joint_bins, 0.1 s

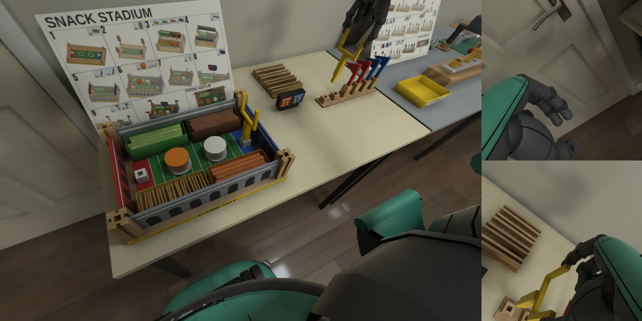R joints 100 85 -76 73 94 -68 -13, 517 -591 232, 1 0 -100, 100 0 1, 45, tips 15 6 125, 15 88 125, 6 44 65, -10 40 58, -21 41 53. L joints 94 104 -59 120 94 -78 19, 401 420 292, -2 -2 -100, -100 0 2, 22, tips 15 -28 124, 24 -65 126, 6 -65 126, -10 -40 66, -21 -39 59. Torso joints 223. Base. Head -26 48. Camera 133 -35 461, 48 -29 -82, -43 -90 7

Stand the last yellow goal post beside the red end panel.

131 126 132 132 124 122 134 79 128 128 128 128 128 128 128 128 128 128 129 127 128 128 127 128 128 128 128 128 128 128 59 128 128 128 128 128 128 128 128 128 128 128 128 128 128 128 128 128 128 128 128 128
